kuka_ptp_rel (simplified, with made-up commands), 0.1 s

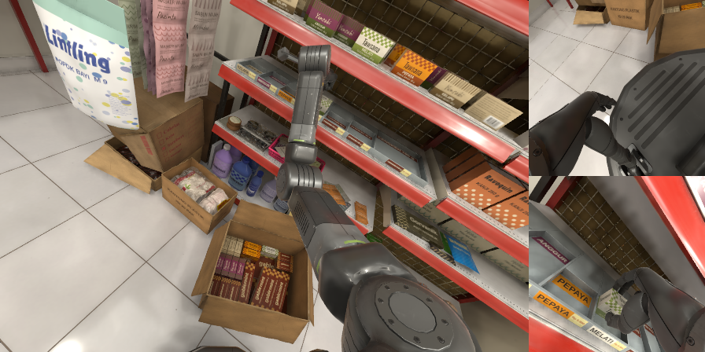R joints 84 39 16 73 -33 -83 20, 578 -741 818, -2 -48 -88, 26 -85 46, 41, tips 15 19 124, 23 75 125, 6 76 125, -10 40 61, -21 40 55. L joints -26 14 -14 121 10 -47 2, 170 131 304, -35 -13 -93, -91 28 31, 96, tips 15 12 123, 21 -106 124, 4 -106 125, -13 -107 122, -28 -104 102. Torso joints 27. Base. Head -48 29. Camera 287 -69 1050, 30 -65 -70, -66 -67 34

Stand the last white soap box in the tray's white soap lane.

R: PTP_REL {A1 -0.20, A2 0.07, A3 -0.10, A4 0.20, A5 -0.19, A6 0.54, A7 0.28}
R: GRIP(47.0)
R: SET_middle({middle_x 0.5, middle_y 1.1, middle_z 0.0})
R: SET_little({little_x 0.7, little_y -0.9, little_z 1.7})
